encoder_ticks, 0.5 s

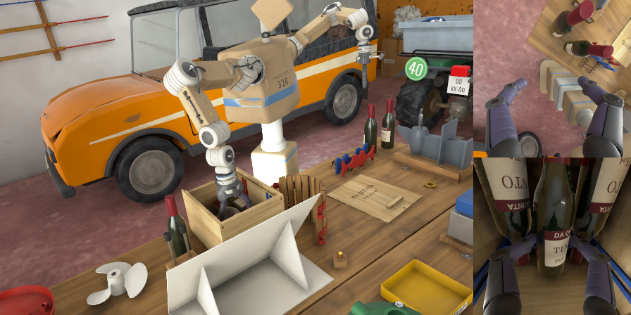R joints 39 112 -93 107 -29 4 27, 120 -609 82, 11 1 -99, 50 86 7, 49, tips 0 -33 146, 0 33 146. L joints 131 50 -123 113 -66 25 -110, 374 295 292, 6 -20 -98, 11 -97 21, 86, tips 0 52 146, 0 -51 147. Torso joints 552. Base. Camera 618 -1382 730, -47 78 -42, 88 46 -14
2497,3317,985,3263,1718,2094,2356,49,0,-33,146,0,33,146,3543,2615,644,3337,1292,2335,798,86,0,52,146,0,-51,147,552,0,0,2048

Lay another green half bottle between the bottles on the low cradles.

2492,3287,960,3241,1746,2085,2356,34,0,2,132,0,-17,122,3543,2615,643,3337,1293,2335,798,86,0,51,146,0,-52,146,552,0,0,2048
